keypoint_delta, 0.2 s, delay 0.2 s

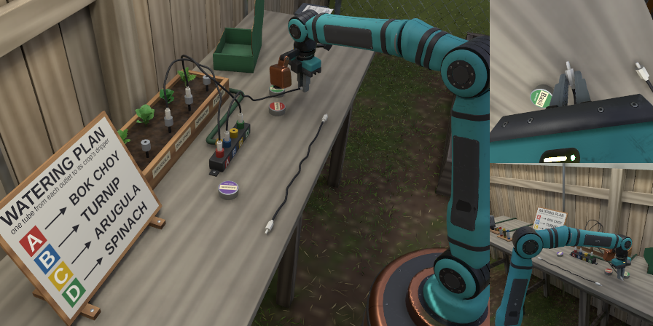R 198 878 1471, 6 100 8, 62 2 -79, 13. Camera 1778, 0 64 77, 100 0 0

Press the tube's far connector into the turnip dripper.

R450461506433490442415490461
